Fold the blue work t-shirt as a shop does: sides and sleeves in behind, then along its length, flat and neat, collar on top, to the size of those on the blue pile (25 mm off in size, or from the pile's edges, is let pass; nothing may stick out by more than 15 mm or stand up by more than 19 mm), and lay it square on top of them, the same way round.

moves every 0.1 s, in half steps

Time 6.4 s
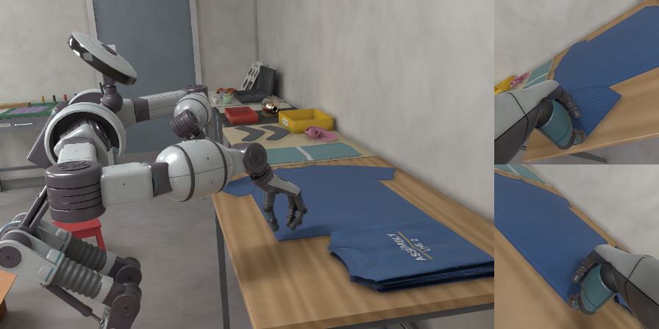C517 R520646569500600500590500545028t522534653i530582654m506582654e406586488 L469646685500600500408500460027t521466653i530418654m506418654e439584789

R498504501
hold
hold
R502502499 L501502502
R502506499 L501504502
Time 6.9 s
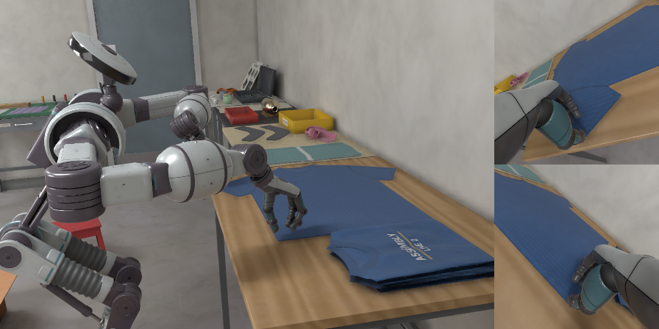C517 R520647569500600500589500545028t522534653i530582654m506582654e406586488 L469647685500600500408500460027t521466653i530418654m506418654e440584789

R501510502 L502508499
R501512502 L502512499
R503512501 L503514501
R503514501 L501514502
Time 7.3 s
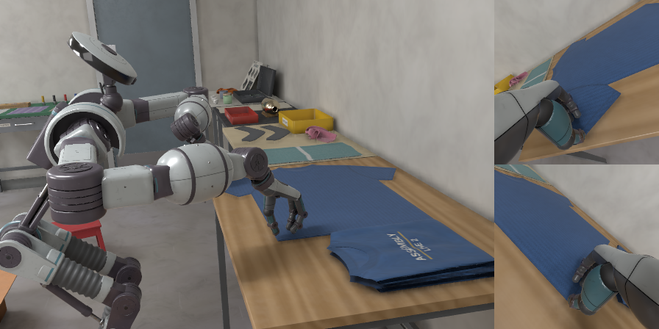C517 R521649569500600500589500545028t522534653i530582654m506582654e406587488 L469649686500600500408500460027t521466653i530418654m506418654e440586789

R503514501 L501514502
R503512501 L502512499
R500508500 L502510499
R500506500 L500506500
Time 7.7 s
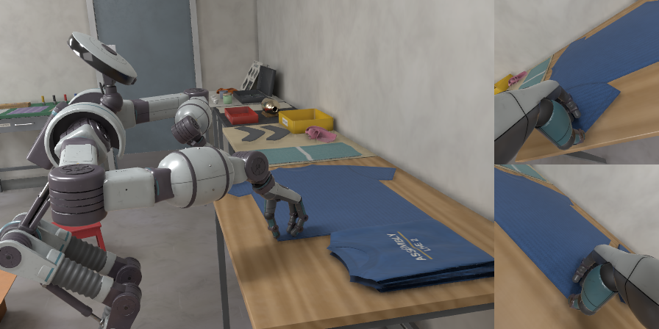C517 R521652569500600500589500545028t522534653i530582654m506582654e407588488 L470651686500600500408500460027t521466653i530418654m506418654e440588789

hold
L500504500t500501500
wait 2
R500504500
R500506500 L500504500
R500508500 L500506500i501499501m499499501
hold
R500508500
